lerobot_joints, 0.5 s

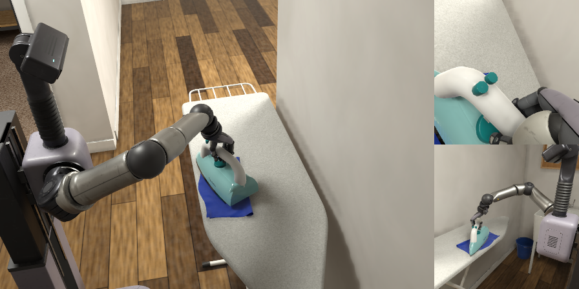R joints 123 19 64 92 104 57 -136, 512 52 987, -19 -8 -98, 89 42 -20, 3, tips 12 28 103, 19 47 105, 4 40 102, -10 43 101. Torso joints 724. Camera 375 -1094 1892, 9 80 -59, 99 -16 -6
{"j1.pos": 122.7, "j2.pos": 19.4, "j3.pos": 63.5, "j4.pos": 92.2, "j5.pos": 103.5, "j6.pos": 56.8, "j7.pos": -136.2, "grip.pos": 4, "thumb_x.pos": 11.9, "thumb_y.pos": 28.4, "thumb_z.pos": 102.9, "index_x.pos": 18.8, "index_y.pos": 47.4, "index_z.pos": 104.8, "middle_x.pos": 4.3, "middle_y.pos": 40.5, "middle_z.pos": 101.6, "ring_x.pos": -10.1, "ring_y.pos": 43.2, "ring_z.pos": 100.7, "t1.pos": 723.5}

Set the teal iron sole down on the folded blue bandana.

{"j1.pos": 122.7, "j2.pos": 19.4, "j3.pos": 63.5, "j4.pos": 92.2, "j5.pos": 103.6, "j6.pos": 56.8, "j7.pos": -136.3, "grip.pos": 60, "thumb_x.pos": 12.8, "thumb_y.pos": 7.8, "thumb_z.pos": 104.0, "index_x.pos": 18.1, "index_y.pos": 70.9, "index_z.pos": 105.4, "middle_x.pos": 4.3, "middle_y.pos": 67.2, "middle_z.pos": 104.7, "ring_x.pos": -10.1, "ring_y.pos": 70.2, "ring_z.pos": 101.7, "t1.pos": 723.5}
